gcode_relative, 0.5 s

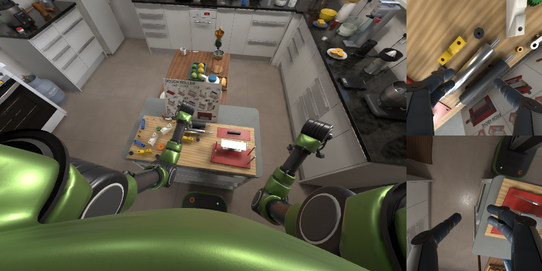R 428 -443 1163, 0 0 -100, -30 95 0, 46, tips 0 -32 145, 12 31 147, -12 31 147. L 598 196 1034, -1 -1 -100, 79 61 -1, 69, tips 0 44 145, 12 -43 147, -12 -42 147. Base. Head 8 62. Camera 98 7 1825, 46 6 -88, 13 -99 0

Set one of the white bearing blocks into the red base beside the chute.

T1 G91 G1 X0.0 Y0.3 Z0.1 A0.0 B0.0 C0.0 S46.4
T2 G91 G1 X-9.5 Y110.8 Z-15.9 A0.5 B-0.2 C10.1 S69.9
